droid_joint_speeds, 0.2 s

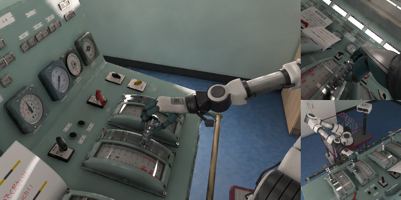R joints -59 -58 -81 143 10 -6 -75, 673 -278 1050, 56 10 -82, 78 25 57, 45, tips 14 14 124, 22 75 126, 4 72 125, -13 68 122. Camera 516 426 1680, 18 -78 -59, -97 -25 4

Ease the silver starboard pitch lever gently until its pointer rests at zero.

[0.00, 0.00, 0.00, 0.00, 0.00, 0.00, 0.00, 0.30, 0.005, 0.001, 0.004, -0.005, 0.025, -0.003, 0.000, 0.032, -0.001, 0.000, 0.028, 0.001]
